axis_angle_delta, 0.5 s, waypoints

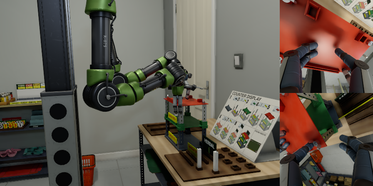R 425 41 237, 19 39 -90, -40 -81 -43, 63, tips 0 -40 146, 12 40 146, -12 40 147. L 499 178 258, 6 -15 -99, 34 -93 16, 42, tips 0 30 145, 12 -29 146, -12 -29 146. Base. Camera 23 -1069 474, 18 97 -14, 98 -19 -3

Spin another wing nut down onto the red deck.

right position: 0.0 -3.6 0.0; rotation: -0.16 -0.01 -0.99 0.2; gripper: 6.6; thumb: 0.0 -0.2 0.0; index: 0.0 0.0 0.1; middle: 0.0 0.0 0.0
left position: -0.1 0.0 -1.3; rotation: -0.98 0.18 -0.01 1.1; gripper: 5.2; thumb: 0.0 0.0 0.0; index: 0.0 -0.8 0.2; middle: 0.0 -1.1 0.3
base: 0.0 0.0 0.0
